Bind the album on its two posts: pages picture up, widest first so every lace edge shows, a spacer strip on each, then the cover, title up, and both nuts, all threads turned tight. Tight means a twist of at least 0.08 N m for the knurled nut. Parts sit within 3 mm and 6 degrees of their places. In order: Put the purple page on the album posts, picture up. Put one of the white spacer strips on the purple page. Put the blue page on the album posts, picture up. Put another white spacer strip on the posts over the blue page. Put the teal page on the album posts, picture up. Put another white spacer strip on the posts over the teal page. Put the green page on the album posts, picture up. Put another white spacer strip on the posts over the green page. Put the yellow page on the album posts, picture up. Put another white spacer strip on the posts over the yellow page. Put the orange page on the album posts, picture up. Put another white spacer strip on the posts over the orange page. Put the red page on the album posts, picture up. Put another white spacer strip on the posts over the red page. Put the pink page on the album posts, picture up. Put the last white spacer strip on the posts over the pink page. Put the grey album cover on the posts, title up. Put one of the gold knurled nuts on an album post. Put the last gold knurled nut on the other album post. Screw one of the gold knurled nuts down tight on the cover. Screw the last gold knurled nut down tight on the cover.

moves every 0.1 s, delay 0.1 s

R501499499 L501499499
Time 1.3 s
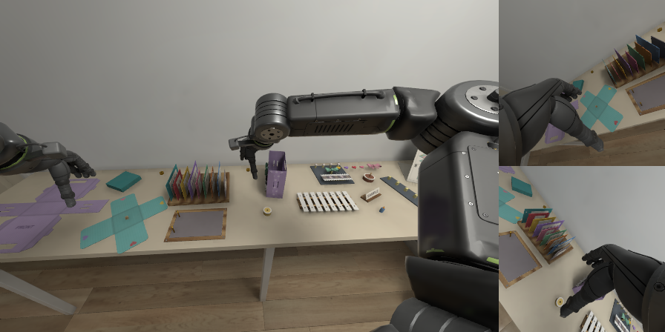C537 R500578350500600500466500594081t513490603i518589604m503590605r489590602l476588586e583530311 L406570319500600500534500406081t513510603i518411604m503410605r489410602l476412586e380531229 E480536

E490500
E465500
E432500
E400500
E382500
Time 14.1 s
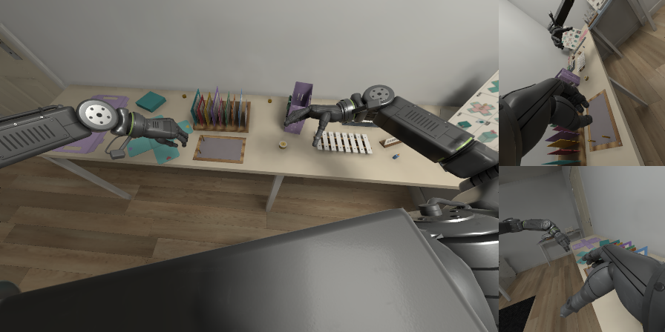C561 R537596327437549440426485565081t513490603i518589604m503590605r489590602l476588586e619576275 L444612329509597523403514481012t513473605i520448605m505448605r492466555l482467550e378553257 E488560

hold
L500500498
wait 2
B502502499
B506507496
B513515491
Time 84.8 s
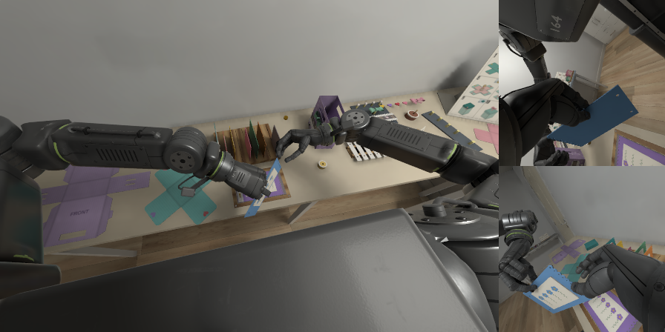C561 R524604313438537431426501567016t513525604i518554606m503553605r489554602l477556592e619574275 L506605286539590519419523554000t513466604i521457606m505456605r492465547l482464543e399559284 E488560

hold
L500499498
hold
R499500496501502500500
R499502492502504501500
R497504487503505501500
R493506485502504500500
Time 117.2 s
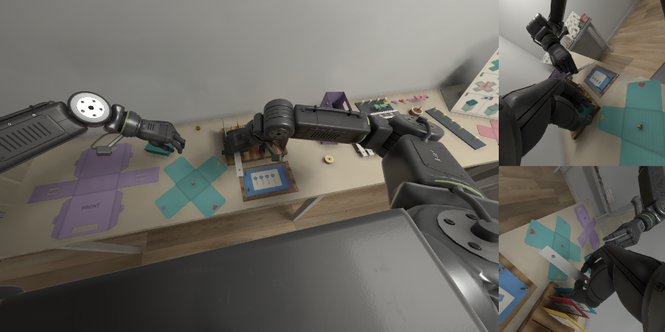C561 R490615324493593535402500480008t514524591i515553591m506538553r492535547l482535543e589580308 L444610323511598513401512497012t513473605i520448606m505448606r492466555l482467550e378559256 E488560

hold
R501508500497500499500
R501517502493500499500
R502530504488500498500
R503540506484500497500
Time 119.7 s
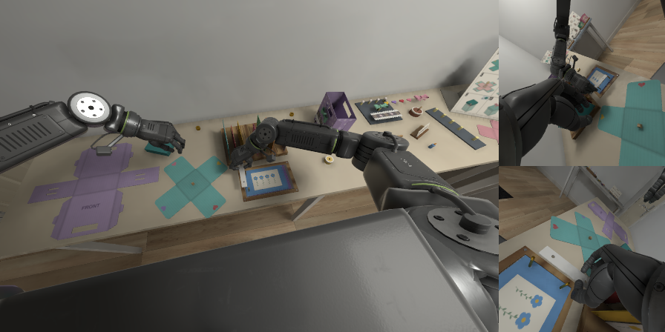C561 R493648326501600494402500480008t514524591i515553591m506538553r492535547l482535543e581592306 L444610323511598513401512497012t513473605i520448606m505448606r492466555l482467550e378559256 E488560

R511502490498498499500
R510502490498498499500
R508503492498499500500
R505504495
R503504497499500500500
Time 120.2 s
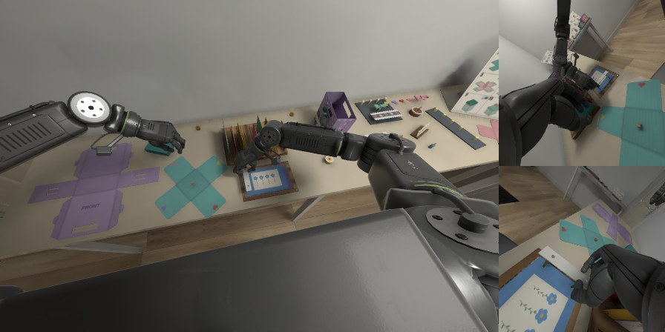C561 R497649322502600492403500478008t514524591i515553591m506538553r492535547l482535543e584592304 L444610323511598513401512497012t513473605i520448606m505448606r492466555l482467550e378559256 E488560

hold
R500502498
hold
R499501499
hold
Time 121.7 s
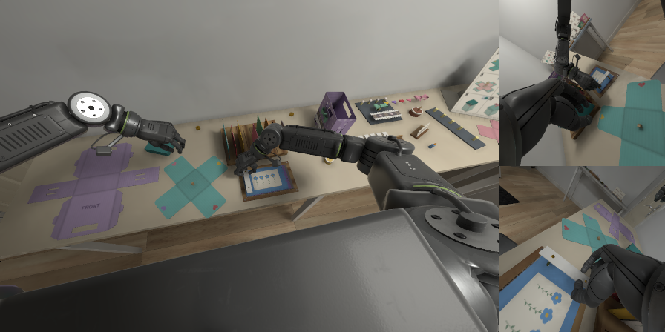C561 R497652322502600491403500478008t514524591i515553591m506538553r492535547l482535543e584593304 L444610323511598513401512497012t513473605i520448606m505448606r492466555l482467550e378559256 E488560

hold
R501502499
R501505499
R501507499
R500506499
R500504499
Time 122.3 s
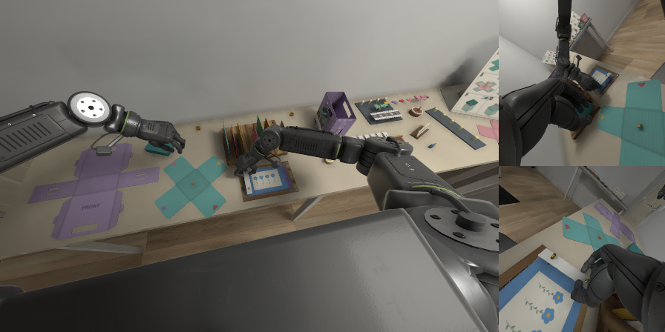C561 R497653322502600491403500478008t514524591i515553591m506538553r492535547l482535543e584593303 L444610323511598513401512497012t513473605i520448606m505448606r492466555l482467550e378559256 E488560

hold
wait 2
Rt500506497i501494497
Rt500502499i500498499
Rt500499500i500501500
Rt500498500
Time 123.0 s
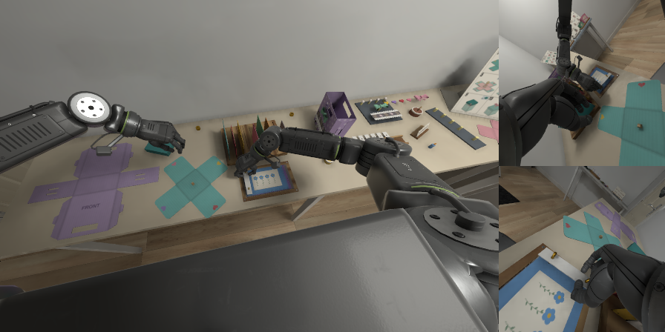C561 R497654322502600491403500478008t514524590i515553591m506538553r492535547l482535543e583594303 L444610323511598513401512497012t513473605i520448606m505448606r492466555l482467550e378559256 E488560

R501499499t500497500i500503500
Rt499495500i499506500m500499503r500500501l500499502
Rt500496500m500499506r500499503l500499503
Rm500498506r500499506l501498505
Ri500502500m500499506l500499502
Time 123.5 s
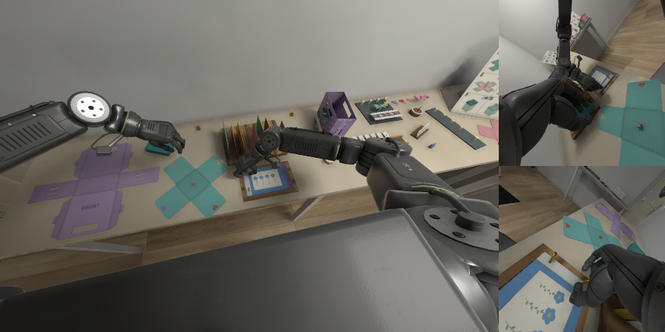C561 R497654322502600491403500478015t514520590i514558591m506537555r492535548l481535544e583594303 L444610323511598513401512497012t513473605i520448606m505448606r492466555l482467550e378559256 E488560

Rl501498503
Rm499500503r500500502
R500497499l500500503
R500493499r500500502l500500501
R500487499l500500501
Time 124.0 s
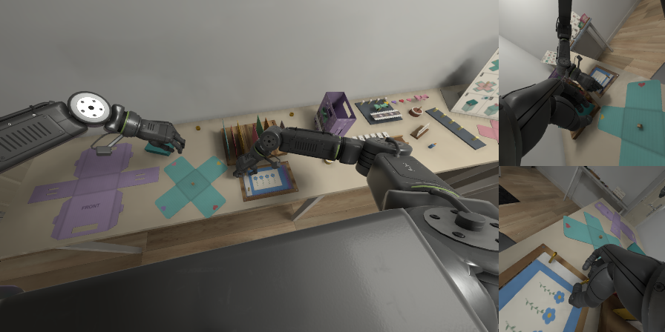C561 R497654322502600491403500478017t514519590i514560591m505536562r492534554l482532549e583594303 L444610323511598513401512497012t513473605i520448606m505448606r492466555l482467550e378559256 E488560

R500482500l500500501e502490505
R495479505501501500500
R490479510503501501500
R487483514504502501500
R487489513
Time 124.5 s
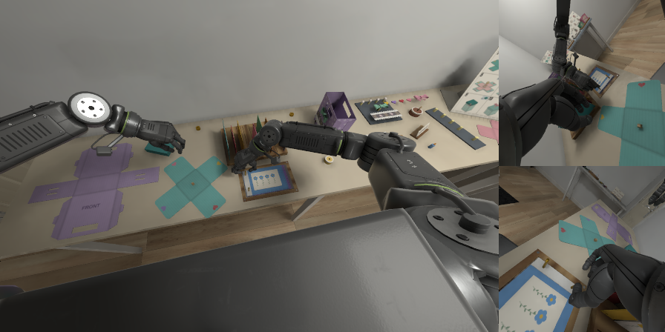C561 R495648323502600492402500478017t514519590i514560591m505536562r492534555l482533550e583591305 L443610323511598513401512497012t513473605i520448606m505448606r492466555l482467550e377559256 E488560

R491494509502501501500
hold
hold
hold
hold
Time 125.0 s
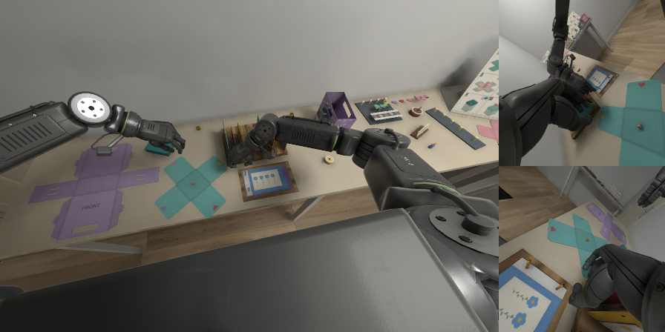C561 R492645327501600495402500480017t514519590i514560591m505536562r492534555l482533550e581590307 L444610323511598513401512497012t513473605i520448606m505448606r492466555l482467550e378559256 E488560

Rt500500501i500501502m500500501
Rt500495507i499507509m500501510r500499504l501500501
Rt500485513i501518513m499509527r499499520l501498512
Rt499476512i502523510m498534539r498521542l499509532
Rt500476506i503519504m499550532r497546543l495536539
Rt499485501i503510501m499545517r498555526l493554524
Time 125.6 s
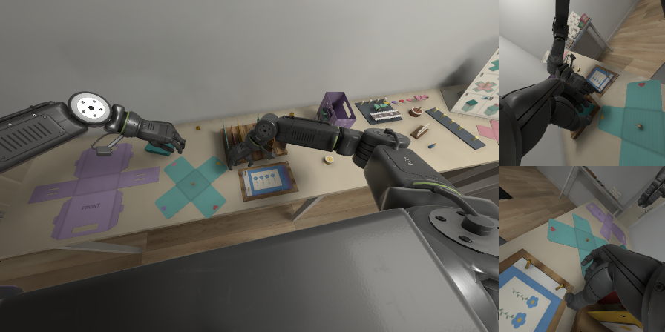C561 R492645327501600495402500480054t514501604i515581605m503553597r491540587l483533572e581590307 L444610323511598513401512497012t513473605i520448606m505448606r492466555l482467550e378559256 E488560

Rm500522503l495544506
Rt499497499i502502499m500509499r500516499l499523496
Rr500506499l500508497
Rm500503500l500505498
Ri500502500
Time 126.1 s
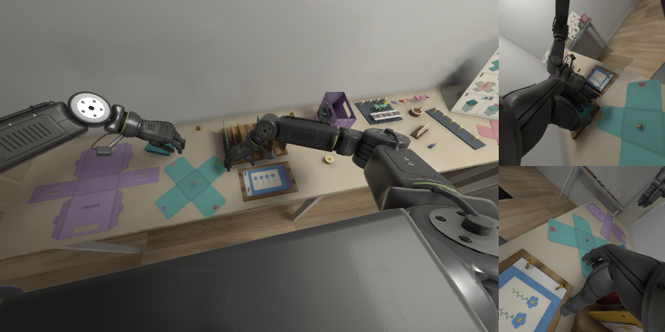C561 R492645327501600495402500480081t513490603i518588604m503589605r489588602l477585587e581590307 L444610323511598513401512497012t513473605i520448606m505448606r492466555l482467550e378559256 E488560

R501496499500501500500t500509501i500491501m500494500r500496500l500496502 L503500502
R502488499498502501500t500515502i500484502m500488500r500490500l500491504 L509502508499499500500
R504478500495504501500t500516501m500488500r500488500l500489504 L516504517498498500500
R507468501491507503500t500513500i500488500m500488500r500489500l500488502 L525506526498496499500
R510461502487510504500t500511500i500489500m500488500r500488500l500488500 L532507534497495499500
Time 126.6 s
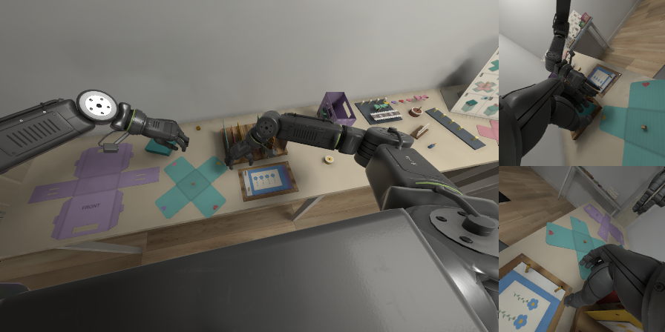C561 R493641327500600492402499482060t513504605i518574606m503578605r489579602l477574592e582589307 L447611326511599512401512495012t513473605i520448606m505448606r492466555l482467550e379559259 E488560

R513457501483512505500t500513500i500489500m500488500r500488500 L538507540497494499500
R515455501481513505500t500513500i500488500m500488500r500488500l500491499 L541508543497494499500e536506547
R515455501481514505500t500511500i500488500m500488500r500488500l500495500 L542509544497494499500e540505546
R516455501481514505500t500509500i500494500m500489500r500488500l500494500 L542511545496493499500e545507545
R517455501480514505500t500503500i500495500m500495500r500494500l500495500 L541514544496493499500e548512541
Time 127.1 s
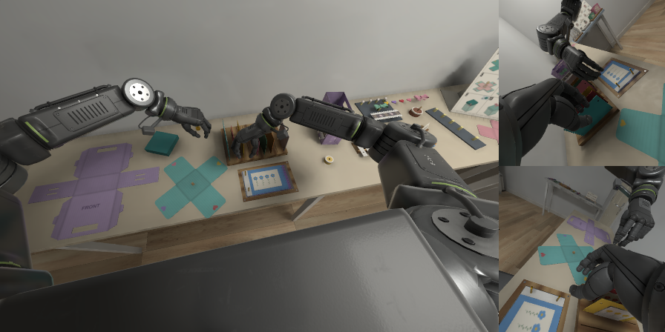C561 R497623327490595470401490502025t513521605i518557606m503560605r489561602l477560591e588584306 L462614343512599507402513487012t513473605i520448606m505448606r492466555l482467550e391562276 E488560

R519455501480514505500t500499500m500499500r500495500 L538518541497493499500e549514537
R520456500480514505500t500504499i500495499m500499500 L533521535498494499500e546516530
R522457500481514505500t499500500i500499500m500499500 L525523527499496499500e540516523
R524459500481514505500t500506499i500497499m500498499 L515522515
R526461500480514505500t500501500i500502500m500498500 L507519506
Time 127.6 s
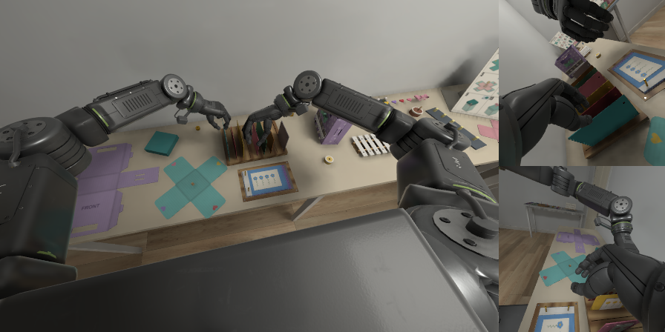C561 R505604327475582449404486525017t513525604i518552605m503555605r489554602l477556591e597579302 L475623358513599503403513479012t513473605i520448606m505448606r492466555l482467550e409567290 E488560

R529464499480514505500 L501512501
R533468499480514505500t500499500
R539474499481514505500e528483475 L499501499
R543484499481514505500t500499500
R546496499481514505500
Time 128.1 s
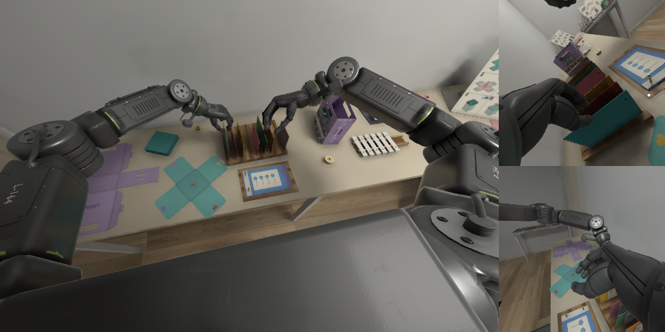C561 R518590327458563435413490547015t513526604i518554605m503554605r489554602l477556591e608573294 L476627359513599503403514478012t513473605i520448606m505448606r492466555l482467550e413570292 E488560

R545506499481513505500
R540515499482512505500
R533518499485511504500
R524518499488509503500
R516513499492506502500
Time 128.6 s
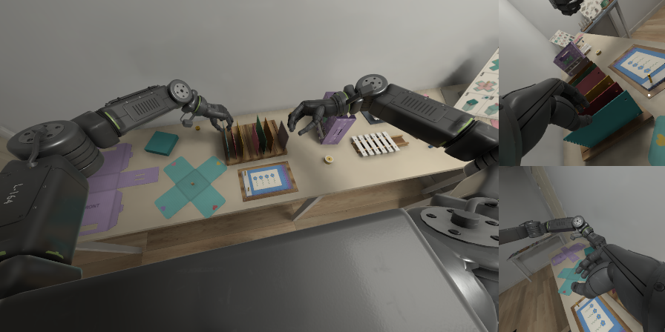C561 R534593327441543431423498564016t513525604i518554605m503554605r489554602l477556591e617568281 L476627359513599503403514478012t513473605i520448606m505448606r492466555l482467550e413570292 E488560

R508508499
R503503499498501500500
hold
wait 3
R499499498
R498499498
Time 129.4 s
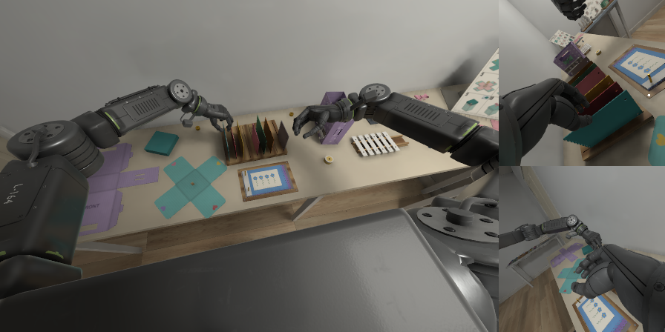C561 R537596327438538431426501567016t513525604i518554605m503554605r489554602l477556591e618568279 L476627359513599503403514478012t513473605i520448606m505448606r492466555l482467550e413570292 E488560

hold
R498499498
hold
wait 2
L498506499500499500500
L497513499
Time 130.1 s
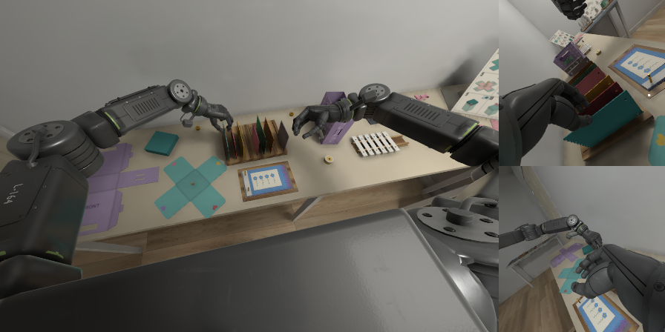C561 R537596327438538431426501567016t513525604i518554605m503554605r489554602l477556591e618568279 L476627359513599503403514478012t513473605i520448606m505448606r492466555l482467550e413570292 E488560

L497517499
L498516499
L499511499
hold
hold
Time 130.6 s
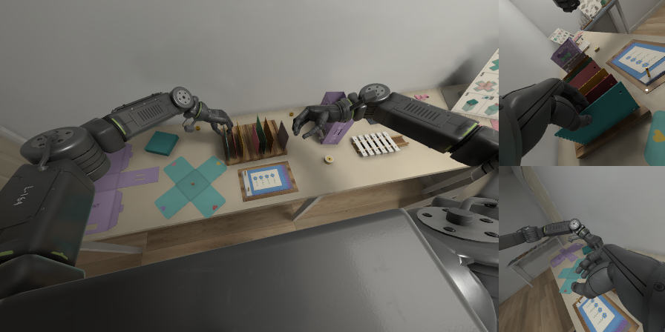C561 R537596327438538431426501567016t513525604i518554605m503554605r489554602l477556591e619568279 L476633359513599503404514477012t513473605i520448606m505448606r492466555l482467550e414573291 E488560

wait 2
Lt500495500i500506500m500506500
hold
Lt500495500i499507500m500506500
Lt500495500i499507500m500506500
Lt500495500
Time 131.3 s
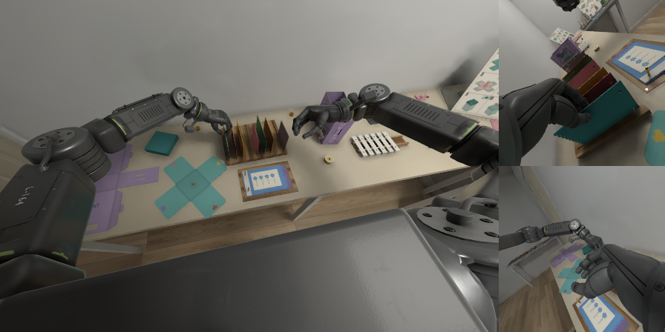C561 R537596327438538431426501567016t513525604i518554605m503554605r489554602l477556591e618568279 L476633359513599503404514477003t513469605i520454606m505454606r492466555l482467550e414574291 E488560

Lt500497500i500503499m500501499
Lt501493497i499503498m500503497r500500499
Lt502487494i499504498m500505496r500500498l500500498
Lt502483492i498506497m500506496r500500497
Li499505497m500505497
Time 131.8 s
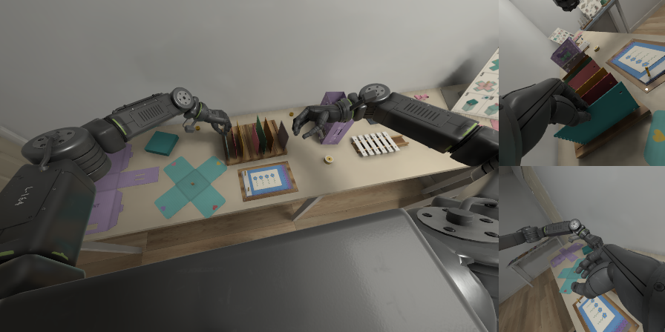C561 R537596327438538431426501567016t513525604i518554605m503554605r489554602l477556591e618568279 L476633359513599503404514477000t513468605i520458605m505457605r492466555l482467550e414574291 E488560

Lt502483494i499506498m499506498r500500498l501500498
Lr500500498
L499498498r500500498l501500498
L499493498
L499486499r500500498l500500498
L499478499
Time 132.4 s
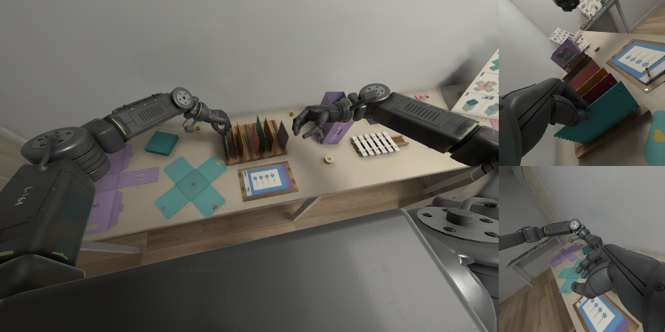C561 R537596327438538431426501567016t513525604i518554605m503554605r489554602l477556591e618568279 L476632359513599503404514477000t513467605i521458606m504457605r492467551l483467546e414573291 E488560

L499470499
L499459498i497507497r500499498l500499499e493477502
L499448498e493470503
L500440498e492466500
L501437496500501499500e494467501
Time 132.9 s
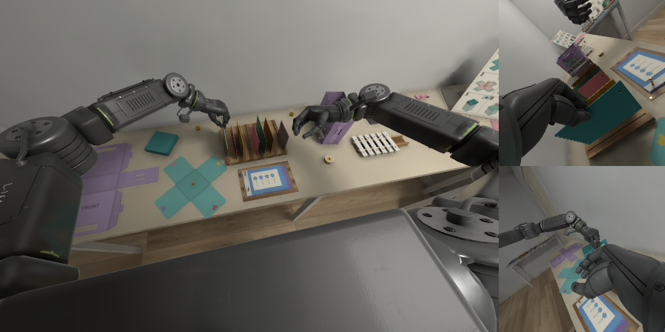C561 R537596327438538431426501567016t513525604i518554605m503554605r489554602l477556591e619568279 L476619359513599504404514477000t513467605i520458606m504457605r492466548l482466544e411566291 E488560

L506444484502505498500
L513456469504509497500r499499499l500499499
L519470453506514497500
L524482443508517496500e479494486
L526491438509518496500
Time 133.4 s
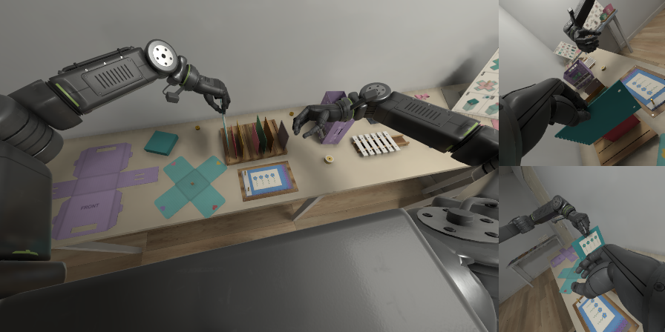C561 R537595327438538431426501567016t513525604i518554605m503554605r489554602l477556591e619568279 L479598352516599506402516486000t513467605i520457606m504457605r492465547l482465543e405555289 E488560

L527498436509519496500
L527503436508519495500
R498500498 L527506436508520495500e492509493
R494503493 L528509436509520495500e493509494
R489508487 L528510436509520495500e497510497
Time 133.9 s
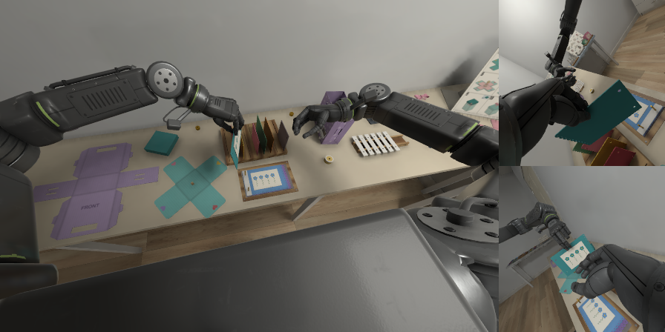C561 R537596327438538431426501567016t513525604i518554605m503554605r489554602l477556591e619568279 L491597327524596514403522514000t513467605i520457606m504457605r491465547l482465543e398556284 E488560

R483512480 L528511436509520495500e501511500
R478514474 L527511437509519496500e505510503
R476515471 L525510441508518496500e507508505
R476513471 L523508446507516496500e510507507
R479511476 L518505456505513496500e510503507
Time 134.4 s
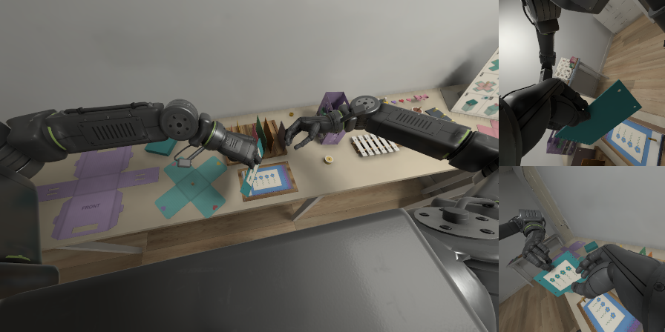C561 R530601320438538431426501567016t513525604i518554605m503554605r489554602l477556591e619569278 L502602302533592519412523542000t513467605i520457606m504457605r491465547l482465543e398559284 E488560

R484508482 L513503467504510497500e509502506
R490504489 L508501480e506502504
hold
R498500497
L499499498500501500500
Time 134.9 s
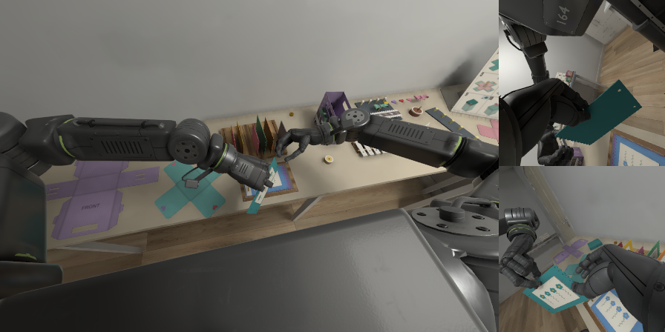C561 R524604313438538431426501567016t513525604i518554605m503554605r489554602l477556591e619569277 L508603290539590519419523554000t513466605i520457606m504457605r491465547l482465543e401559286 E488560

hold
hold
hold
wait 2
R498505497497500501500
R496511494495501502500 Lt501484493r500499499
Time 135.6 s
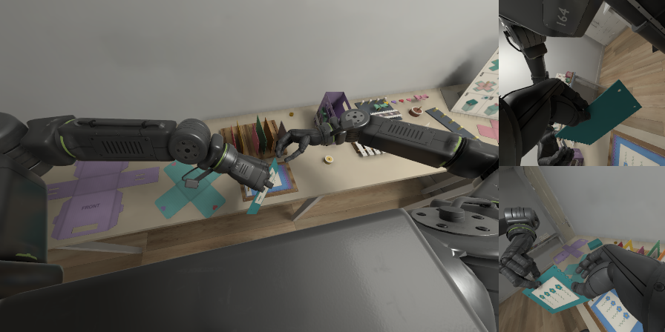C561 R524604313438538431426501567016t513525604i518554605m503554605r489554602l477556591e619569277 L508603290539590519420523555000t513466605i520457606m504457605r491465547l482465543e401560286 E488560

R492513490495501502500
R488511486 L500500499
R486508484
R487506484499500500500
R491504489
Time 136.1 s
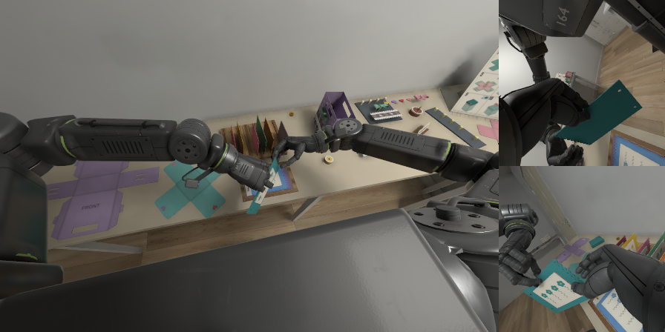C561 R521608309437533430426503567016t513525604i518554605m503554605r489554602l477556591e618572277 L508603290539590519420523555000t512466604i520457606m504457605r491464547l482465543e401560286 E488560

R495502494
hold
hold
hold
Rt500507500i500494499m500494498r500501500l500501500
Rt501512497i500494498m500494497
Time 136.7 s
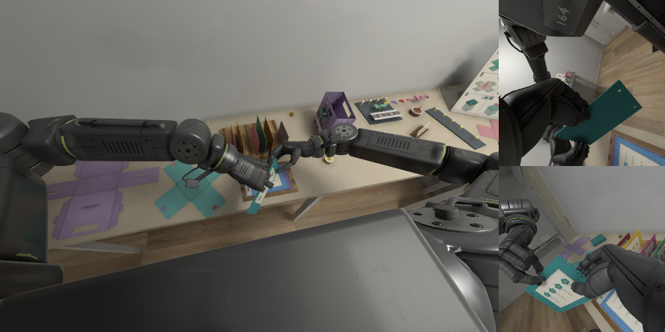C561 R519610307437533429426503567016t513525604i518554605m503553605r489554602l477556591e618573277 L508603290539590519420523555000t512466604i520457606m504457605r491464547l482465543e401560286 E488560

Rt502512497i500494498m500494497
Rt502513496i500494498m501494497
Rt502511497i500494498m501494497
Rt502512495i500494497
Rt502514493m500494497
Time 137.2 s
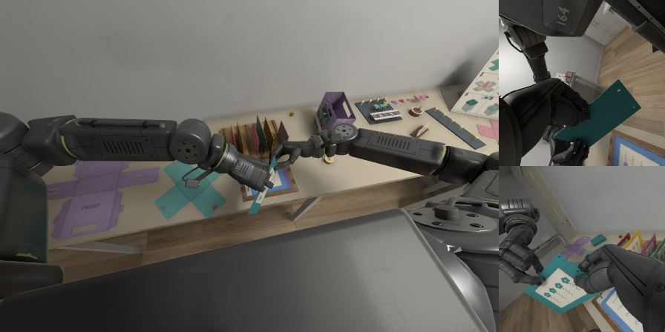C561 R519610307437533429426503567000t514537602i518547603m504547602r489555602l477557591e618573277 L508603290539590519420523555000t512466604i520457606m504457605r491464547l482465543e401560286 E488560

Rt502514493
Rt501514493i499494498
Rt501514492
hold
hold
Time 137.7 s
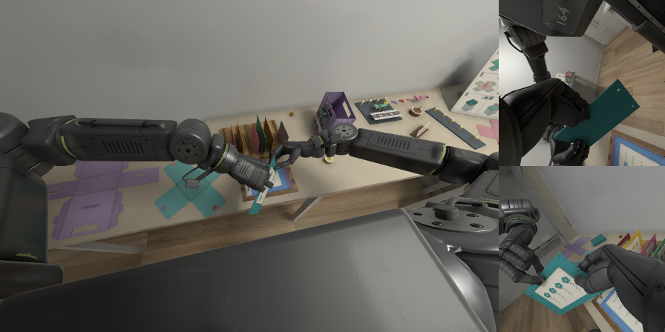C561 R519610307437533429426503567000t514538601i518547603m504547603r489555602l477557591e618573277 L508603290539590519420523555000t512466604i520457606m504457605r491464547l482465543e401560286 E488560

L499499498t501492497i499504498m500503498
Lt501500500i500501500m500501500
L499498498t500501500i500499500m500499500
L499496498t500501500i500498500m500498500
L495489496t500501500i500496501m500497500
L489480495t500501499i500496500m500496500
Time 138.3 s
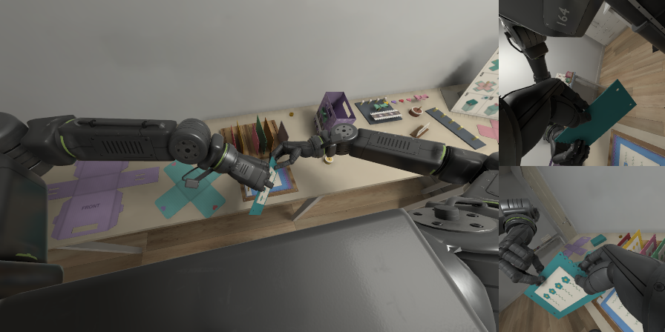C561 R519610307437533429426503567000t514538601i518547603m504547602r489555602l477557591e618573277 L508603290539590519420523555000t512470605i519457606m504457605r491464547l482465543e401560286 E488560

L479471496500498500500t500505499i501490500m500493500r500500502l500500502
L470468500499495501500t500505500i500492500r500501503l500501503
R501502500497501499500 L457474509497491503500t500502500i501492500m501496500r500502506l500502505
R504506502493503497500 L448484517495488504500i500498499r500500504e464492462
R507511505488505494500 L443496524494486504500r500500503l500500503e466496460
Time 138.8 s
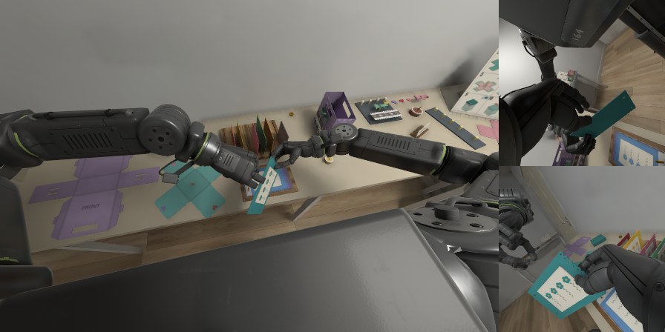C561 R519610307437532429426504568000t514538601i518548604m504547602r489555602l477557591e618573277 L499593290537591520417523551013t512474604i520448606m505449605r492465550l482466546e393555279 E488560

R510514507485507492500 L442505528494485505500r500500502l500500501
R512516508482508491500 L443513531494484505500l501500501
R513517509481509490500 L444519532494484505500r500500502l501500501
R514518509480510489500 L445523532494484505500
R514518509481510489500 L446526532494484506500l500500501
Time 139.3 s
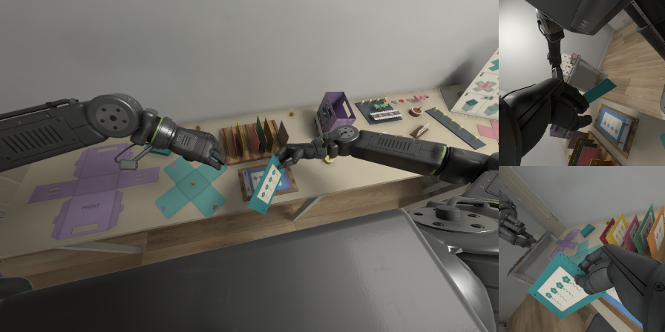C561 R523615310433524429434526571000t514538601i518548604m504547602r489555602l477557591e619573277 L476594302527594519407521530011t512473604i520448605m505449605r492466554l482467549e381555263 E488560

R514518508481511489500 L447527532494484506500r500501501
R514518508481512489500 L448527532495484506500
R514517508482512489500 L451525530495485505500e496503491
R513517508482513489500 L455521527496487505500e498502495
R513516508482513489500 L463516521496490504500e499500498
